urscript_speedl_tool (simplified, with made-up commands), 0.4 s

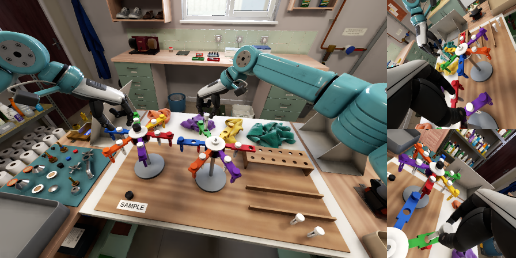R 50 309 443, -1 100 -1, -92 0 40, 8, tips 15 30 124, 16 63 125, 7 44 66. L -213 261 321, 0 100 1, -91 0 -42, 18, tips 15 -24 124, 15 -70 125, 6 -43 74. Base. Head 8 41. Camera 630, 0 65 76, 100 0 0

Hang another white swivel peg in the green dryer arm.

right: speedl(in_tool([-0.001, 0.001, 0.031, 0.01, 0.02, -0.02]), a=5)
right: rq_move(255)
right: set_thumb([0.000, 0.000, 0.000])
right: set_index([0.000, 0.000, 0.000])
right: set_middle([0.000, 0.000, 0.000])
left: speedl(in_tool([0.000, 0.000, 0.000, 0.00, 0.00, 0.00]), a=5)
left: rq_move(208)
left: set_thumb([0.000, 0.000, 0.000])
left: set_index([0.000, 0.000, 0.000])
left: set_middle([0.000, 0.000, 0.000])
set_base([0.000, 0.000, 0.000])
set_head([0.00, 0.00])
